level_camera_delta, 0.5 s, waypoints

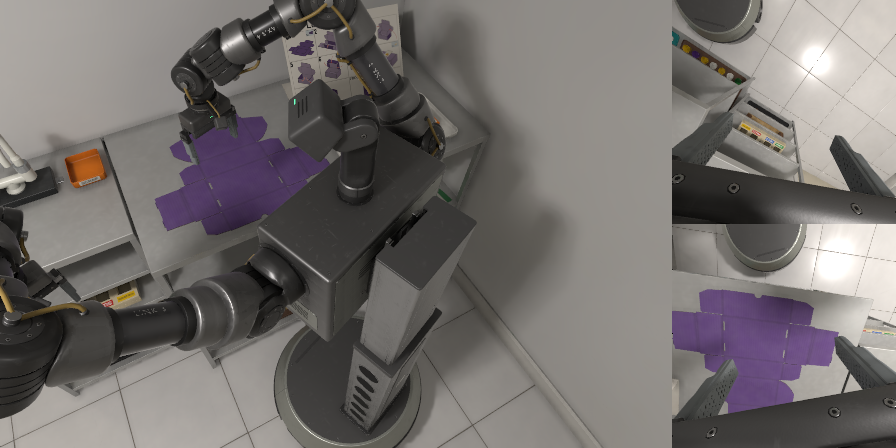R -272 786 777, 0 100 0, -65 0 -76, 110. L -522 798 338, 0 100 0, -65 0 -76, 110. Base. Camera 1091, 2 82 57, 100 -3 0

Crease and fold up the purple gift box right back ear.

R500500499500500500500 L500500499500500500500 B500500381
